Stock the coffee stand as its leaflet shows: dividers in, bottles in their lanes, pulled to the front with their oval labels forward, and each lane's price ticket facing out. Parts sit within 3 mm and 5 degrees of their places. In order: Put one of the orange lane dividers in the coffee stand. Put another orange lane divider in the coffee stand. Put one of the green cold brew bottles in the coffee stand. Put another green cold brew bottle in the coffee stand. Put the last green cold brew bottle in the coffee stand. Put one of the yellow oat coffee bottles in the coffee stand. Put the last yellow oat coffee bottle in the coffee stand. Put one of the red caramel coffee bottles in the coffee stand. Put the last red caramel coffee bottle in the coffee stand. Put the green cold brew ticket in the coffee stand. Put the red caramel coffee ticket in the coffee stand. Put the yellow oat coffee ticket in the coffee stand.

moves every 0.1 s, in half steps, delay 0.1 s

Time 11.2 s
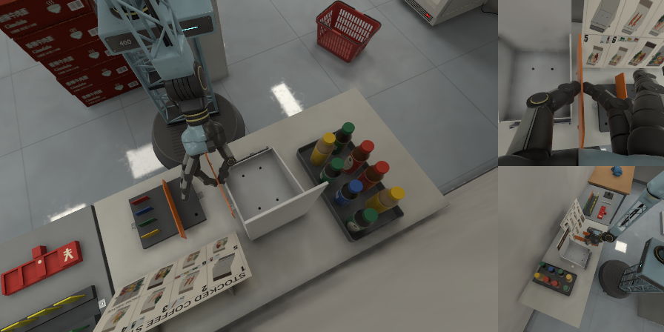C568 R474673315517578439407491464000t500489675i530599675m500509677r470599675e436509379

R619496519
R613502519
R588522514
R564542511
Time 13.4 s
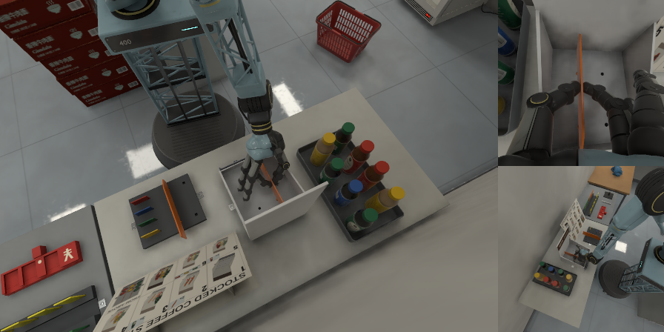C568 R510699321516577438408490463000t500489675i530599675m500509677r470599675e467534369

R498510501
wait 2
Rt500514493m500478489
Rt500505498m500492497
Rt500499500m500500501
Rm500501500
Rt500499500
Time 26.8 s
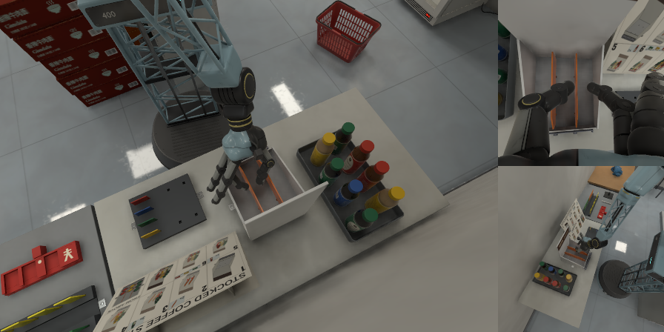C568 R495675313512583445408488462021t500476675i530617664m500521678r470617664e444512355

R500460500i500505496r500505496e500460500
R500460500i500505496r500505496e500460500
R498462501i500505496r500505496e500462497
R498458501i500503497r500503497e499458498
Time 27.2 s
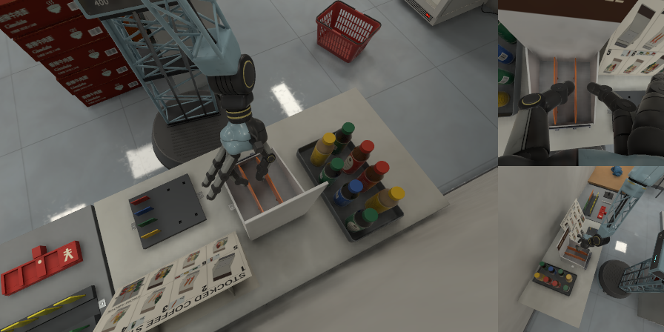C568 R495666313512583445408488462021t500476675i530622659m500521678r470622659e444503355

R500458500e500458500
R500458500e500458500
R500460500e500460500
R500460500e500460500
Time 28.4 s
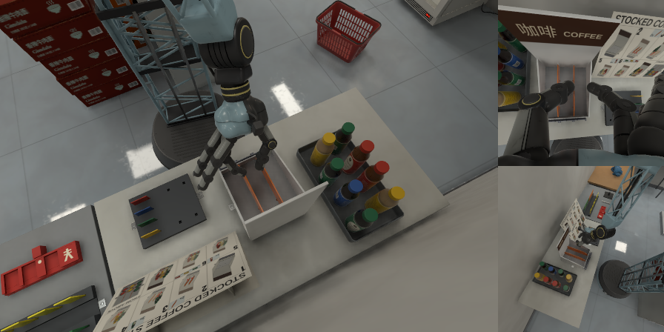C568 R495647313512583445408488462021t500476675i530625657m500521678r470625657e445482354

hold
R500496500t500499500m500501500
R500482500t500495500m500505500
R501464502500498500500t500492500m500508500
R503442500499494498500t500489500m500511500
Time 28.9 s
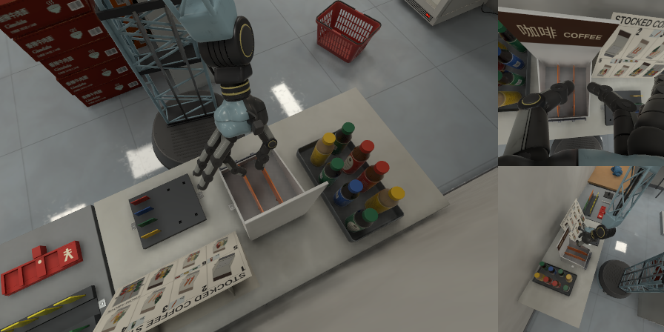C568 R495645313512583445408488462024t500475675i530625657m500523678r470625657e444480355

R509426498499492498500t500488500m500511500
R523432493500490497500
R543448489500488497500
R565472481500486497500
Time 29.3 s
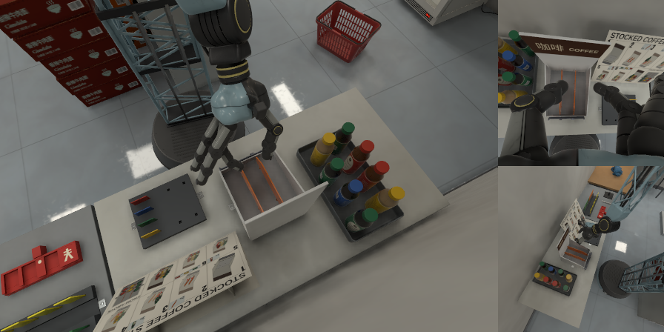C568 R498631313516582445410489457048t500463676i530625657m500535678r470625657e441469363

R584492475500484497500
R600506472500482497500
R610514471499480496500
R614516470499480496500
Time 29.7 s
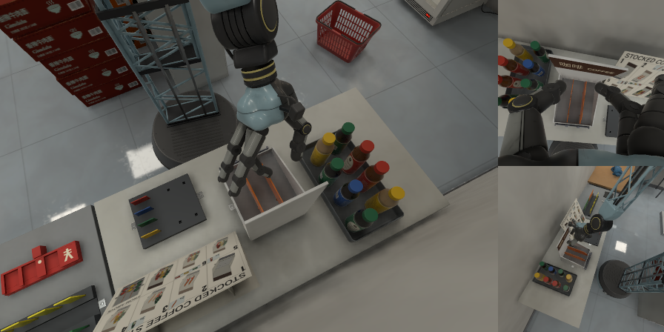C568 R515629307524582448416491447052t500461676i530625657m500536678r470625657e447471365

R613516469499480496500
R613516469498480494500
R613518469498482494500
R612518467499482496500
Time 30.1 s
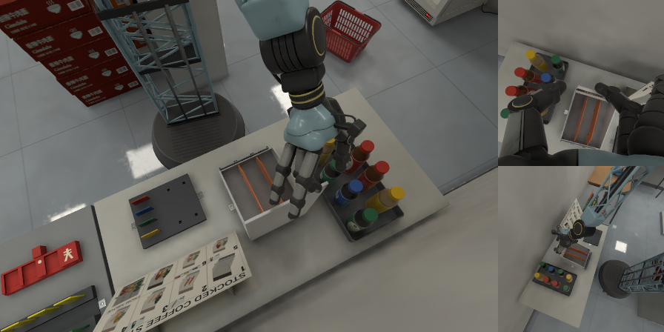C568 R541632301534581452425493435052t500461676i530625657m500536678r470625657e459481362

R613520469500480494500
R604524471499480493500
R590532473498482494500
R570548477499486496500
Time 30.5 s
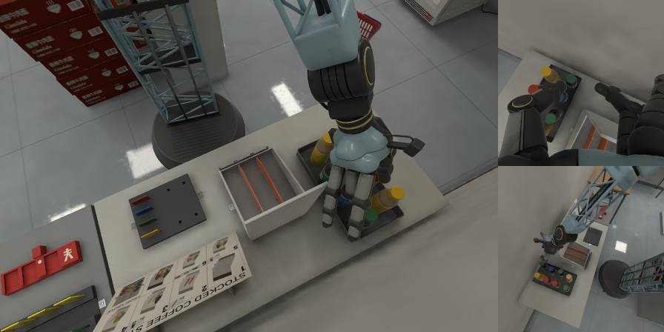C568 R565637294543580457435495425052t500461676i530625657m500536678r470625657e473493363

R551568485499488496500
R528590492499488496500
R508604491499490496500
R499604493500492497500
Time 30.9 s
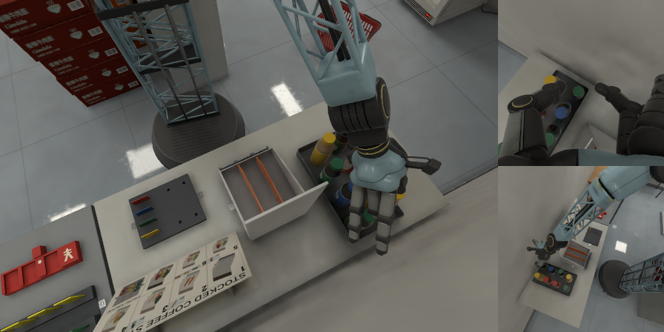C568 R577651291549579462443496418052t500461676i530625657m500536678r470625657e478510357

R497592497500494497500
R497566500500494497500
R494540500
R496518498
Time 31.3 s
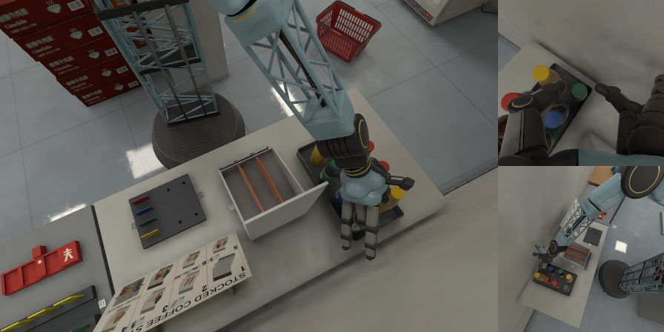C568 R578671290551578465448497415052t500461676i530625657m500536678r470625657e474529347

R500510503500500497500
hold
hold
hold
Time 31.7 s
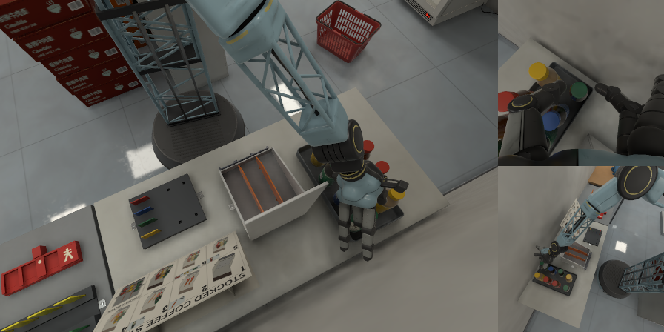C568 R578673290553578465448497415052t500461676i530625657m500536678r470625657e471533345

hold
hold
R497500500
R497502500
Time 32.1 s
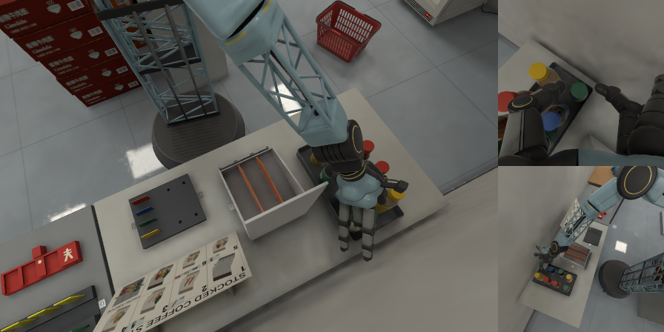C568 R578673290553578465448497415052t500461676i530625657m500536678r470625657e471533345

R500512500
R501524502
R501540502
R501546502
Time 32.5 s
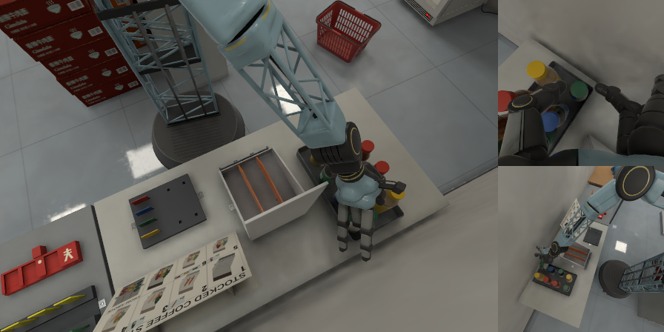C568 R577676291553578465448497415052t500461676i530625657m500536678r470625657e471535344

R501540502
R500528500
R497514500
hold
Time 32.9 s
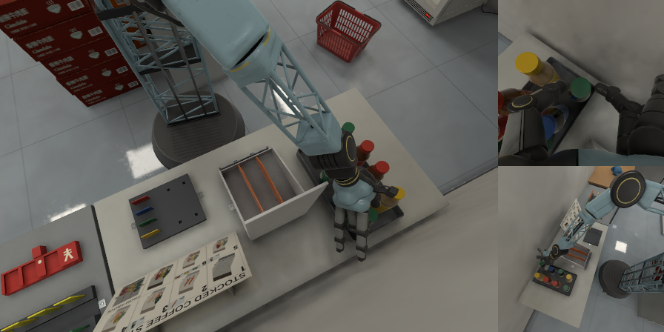C568 R578685291553578465448497415052t500461676i530625657m500536678r470625657e471544343

hold
R500500500
Rt500501500m500499500
Rt500505500m500495500
Rt500508500m500492500
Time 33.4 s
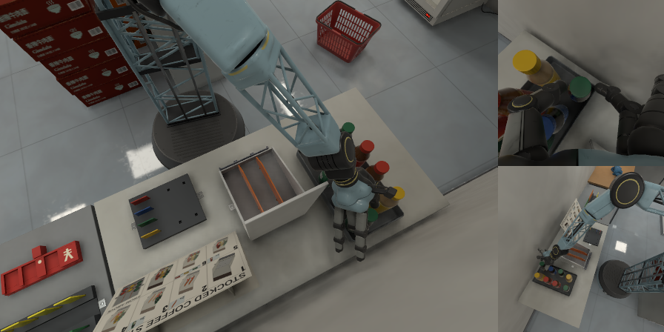C568 R578685291553578465448497415052t500461676i530625657m500536678r470625657e471544343

Rt500511500m500490500
Rt500502500m500497500
Rt500508498i500495504m500487497r500495504
Rt500514496i500493506m500477492r500493506
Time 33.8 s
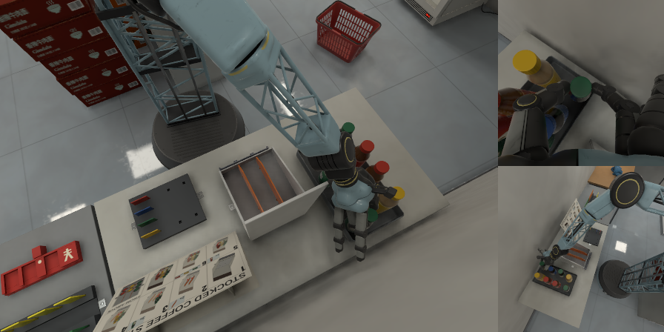C568 R578685291553578465448497415036t500469676i530625657m500528678r470625657e471544343

Rt500520493i500493506m500471488r500493506
R498498501i500492506r500492506
R498488501t500521493i500492506m500471488r500492506
R500472500i500492506r500492506
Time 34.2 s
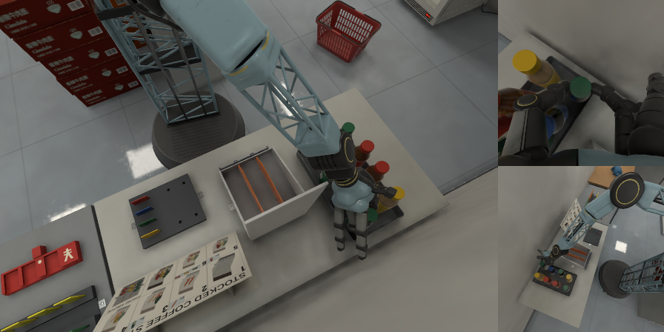C568 R578685291553578465448497415031t500470675i530617663m500525677r470617663e471544343

R500450500500502500500i500492505r500492505
R500432500500506500500i500492505m500470488r500492505e506436513
R500416503500512500500i500492505r500492505e517418525
R501404504501516502500i500492505r500492505e530404541
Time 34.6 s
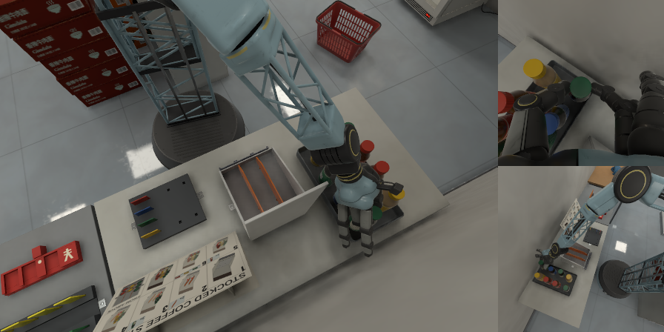C568 R578676291552577464446497416031t500471675i530607670m500525677r470607670e471536344

R503390503500520503500e538392557
R500384503498522501500e546388572
R500388506500524500500e550394583
R498396507501524502500e551404590
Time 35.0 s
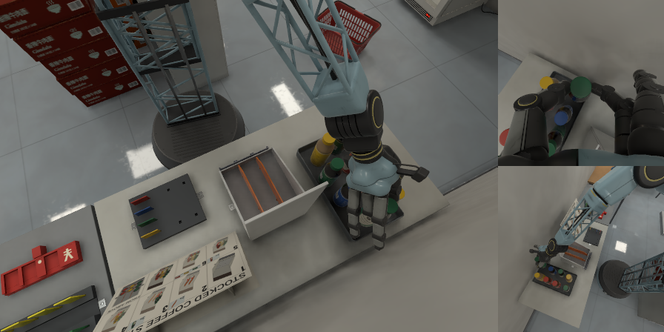C568 R578654291547577457435497424031t500471675i530599675m500526677r470599675e476514354

R492408512500526503500
R483420517500530503500
R468440527500536503500
R456458538500540503500
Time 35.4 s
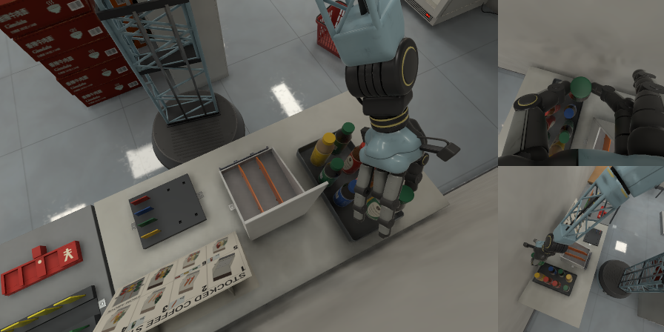C568 R576634292537578449421498439031t500471675i530599675m500526677r470599675e483496370

R445480547498544501500
R435498556498548501500
R426514564500552503500
R418522568500554503500
